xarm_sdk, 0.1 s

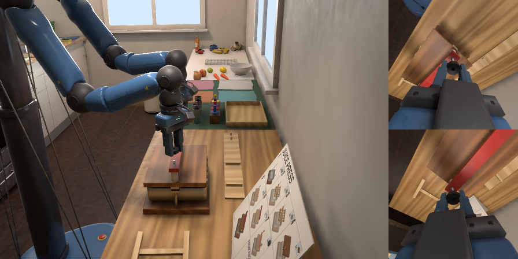R 551 -366 232, 0 0 -100, 64 77 0, 31. L 552 -123 233, 0 0 -100, 85 53 1, 31. Base. Camera 654 -1320 709, -4 92 -40, 100 3 -3
right.set_servo_cartesian([551.1, -366.4, 231.7, 180.0, 0.2, 140.0])
right.set_gripper_position(276)
left.set_servo_cartesian([551.8, -123.2, 232.8, 179.7, 0.0, 122.1])
left.set_gripper_position(276)
base.move(0.0, 0.0, 0.0)

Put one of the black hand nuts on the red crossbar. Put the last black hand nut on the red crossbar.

right.set_servo_cartesian([553.3, -366.5, 230.4, 180.0, 0.1, 140.0])
right.set_gripper_position(4)
left.set_servo_cartesian([554.0, -123.2, 231.5, 179.8, -0.1, 122.1])
left.set_gripper_position(11)
base.move(-0.4, 0.0, 0.0)
